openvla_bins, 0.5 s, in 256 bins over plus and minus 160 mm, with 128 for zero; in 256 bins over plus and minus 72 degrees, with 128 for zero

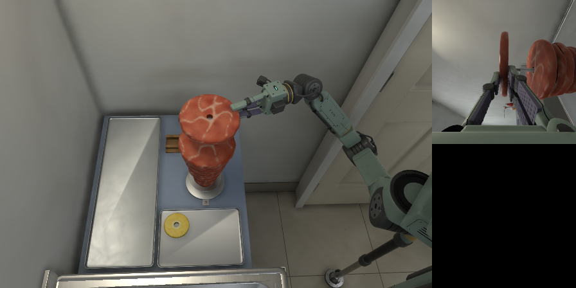R 57 -97 954, -90 32 -31, -8 56 82, 15. Base. Camera 1089, 4 -54 -84

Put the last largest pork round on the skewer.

124 144 128 129 129 127 23 128 128 128
